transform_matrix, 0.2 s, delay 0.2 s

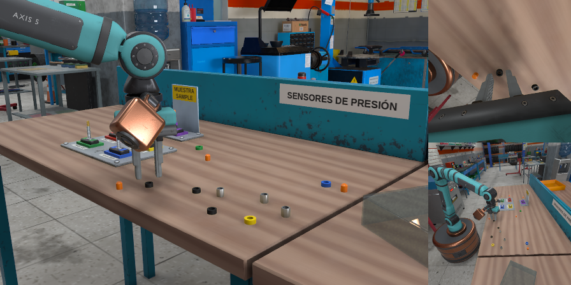R 730 -67 31, 0 0 -100, 99 -11 0, 28. Camera 543 -873 296, 36 90 -25, 92 -38 -2
matrix: 0.106 0.994 -0.001 0.730 0.994 -0.106 0.003 -0.067 0.003 -0.002 -1.000 0.031; gripper: 0.028

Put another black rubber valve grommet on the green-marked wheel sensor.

matrix: 0.106 0.994 -0.001 0.730 0.994 -0.106 0.003 -0.067 0.003 -0.002 -1.000 0.016
